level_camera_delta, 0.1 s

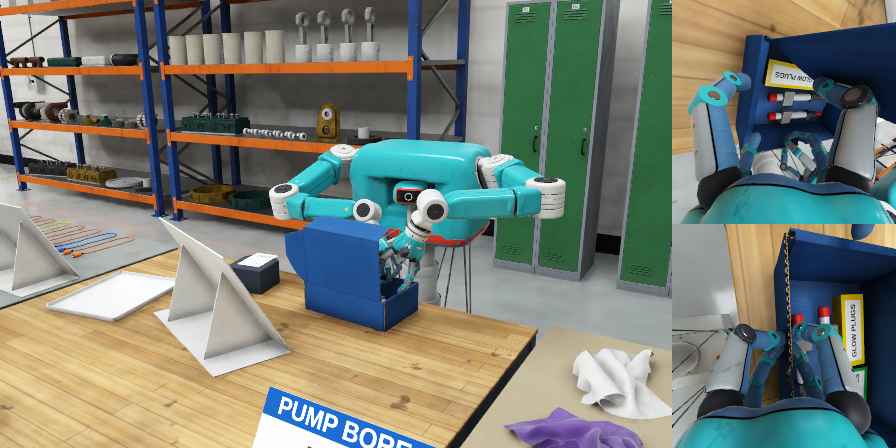R 135 596 1543, 24 82 -51, -97 16 -21, 1, tips 0 -6 116, 10 0 118, 0 9 118, -9 0 117. L 132 532 1420, -45 89 12, -81 -35 -47, 86, tips 0 47 123, 52 0 123, 0 -52 123, -53 0 123. Base. Camera 1454, -1 26 96, 100 2 0

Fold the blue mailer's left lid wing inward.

R500499500499500501499t500506496i476504481m499475479r522504482 L487504478488530502504t500505500i500500500m500499500r500500500 B500500500
